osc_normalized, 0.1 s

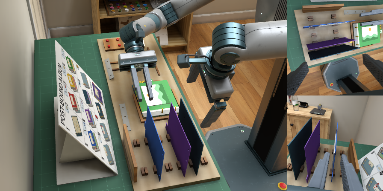R 666 126 168, 9 91 -40, 100 -10 0, 26. L 585 327 304, -3 -36 -93, -8 -93 36, 128. Base. Camera 959 926 924, -25 -71 -66, -95 31 3

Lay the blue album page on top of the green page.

[0.000, 0.000, 0.000, 0.000, 0.000, 0.000, 0.60, 0.000, 0.000, 0.000, 0.000, 0.000, 0.000, -1.00, 0.000, 0.000, 0.000]
